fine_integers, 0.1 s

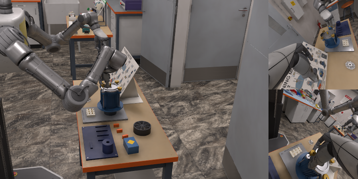R 536 -46 218, -2 5 -100, -42 91 5, 8, tips 17 34 122, 19 68 123, 7 48 68, -11 47 60. L 564 319 308, 0 1 -100, -63 78 1, 18, tips 16 -27 122, 17 -75 123, 7 -47 80, -11 -43 71. Base. Camera 335 -1644 963, 21 88 -43, 98 -22 4
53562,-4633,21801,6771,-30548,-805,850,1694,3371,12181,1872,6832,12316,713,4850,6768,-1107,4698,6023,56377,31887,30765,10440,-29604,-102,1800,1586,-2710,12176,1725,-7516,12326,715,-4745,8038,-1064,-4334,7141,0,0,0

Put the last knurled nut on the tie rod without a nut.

53481,-4637,21617,6771,-30549,-805,0,1597,4191,11935,1960,6017,11993,715,4789,6791,-1105,4633,6035,56376,31883,30770,10442,-29607,-105,1800,1541,-2733,12158,1716,-7535,12318,716,-4746,8048,-1066,-4332,7148,-4,4,-1
